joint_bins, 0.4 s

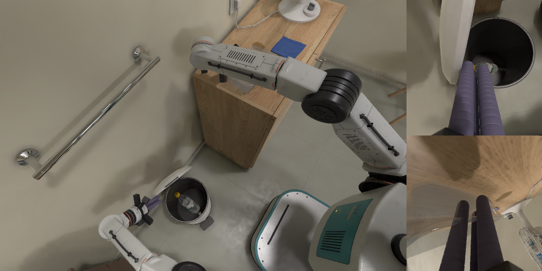R joints 133 -7 -6 53 3 -109 -49, 726 -353 849, -13 -66 -74, 99 -8 -11, 15. L joints 96 25 23 38 42 -93 96, 749 281 511, -7 -69 -72, -100 1 10, 9. Torso joints 388. Camera 423 212 1498, 31 -31 -90, -81 -58 -8

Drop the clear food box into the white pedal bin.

138 126 131 115 147 106 135 2 128 128 128 128 128 128 128 0 128
